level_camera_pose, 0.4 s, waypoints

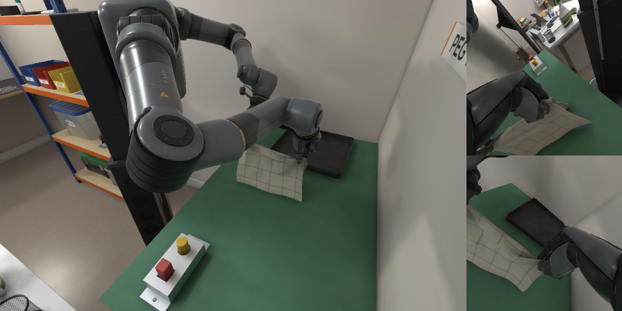R 198 428 580, -1 100 -1, 53 1 85, 0, tips 17 38 122, 24 53 125, 6 54 123, -14 43 57. L 29 429 684, 0 100 -1, 53 1 85, 0, tips 17 -41 122, 24 -57 125, 6 -54 124, -14 -43 56. Base. Camera 593, -3 58 82, 100 4 0
R550607395499600499553501585000t500500500i500500500m500500500r500500500 L507607421500600499553501585000t500500500i500500500m500500500r500500500 B500500500

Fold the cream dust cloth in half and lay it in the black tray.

R563596405500600500553500585000t502514495i499490496m500497498r500500501 L521597430500600499552501586000t502489496i499509497m500505498
